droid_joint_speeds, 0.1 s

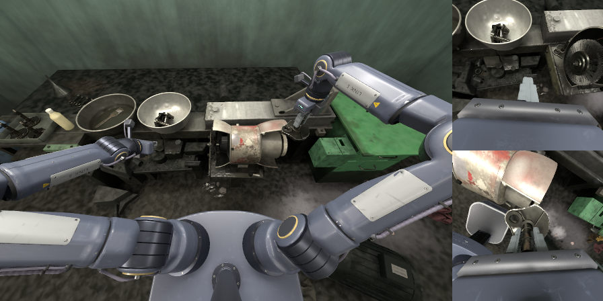R joints 39 28 55 83 138 -87 -14, 481 -299 405, 0 0 -100, 54 -84 1, 24. L joints 88 22 71 126 105 -11 27, 452 330 296, 66 -12 -74, -17 -98 0, 0. Torso joints 412. Base. Head 0 56. Camera 44 0 849, 56 0 -83, 0 -100 0

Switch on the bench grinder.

[0.00, 0.00, 0.00, 0.00, 0.00, 0.00, 0.00, 1.00, 0.00, 0.00, 0.00, 0.00, 0.00, 0.00, 0.00, 1.00, 0.000, 0.000, 0.000, 0.00, 0.00, 0.00]
